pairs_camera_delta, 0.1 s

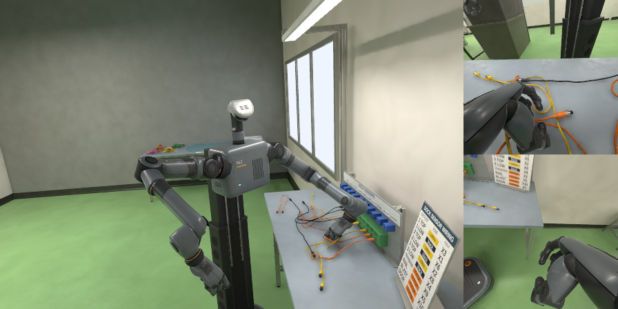R -63 456 1005, -1 81 59, 83 34 -44, 12, tips 18 26 107, 26 66 109, 6 44 75, -13 40 67. L 545 438 1545, 4 77 63, 84 -37 39, 12, tips 17 -27 108, 26 -67 109, 6 -43 75, -13 -40 66. Base. Camera 849, -9 -97 -22

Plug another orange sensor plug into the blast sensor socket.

R: position x=+0 y=+0 z=+0 grip=+1 thumb thumb_x=+0 thumb_y=+0 thumb_z=+0 index index_x=+0 index_y=+0 index_z=+0 middle middle_x=+0 middle_y=+0 middle_z=-1 ring ring_x=+0 ring_y=+0 ring_z=+1 | L: position x=-7 y=+5 z=+16 thumb thumb_x=-1 thumb_y=+0 thumb_z=+0 index index_x=+0 index_y=+0 index_z=+0 middle middle_x=+0 middle_y=+0 middle_z=+0 ring ring_x=+0 ring_y=+0 ring_z=-1 | base forward=+0 left=+0 turn_left=+0.0
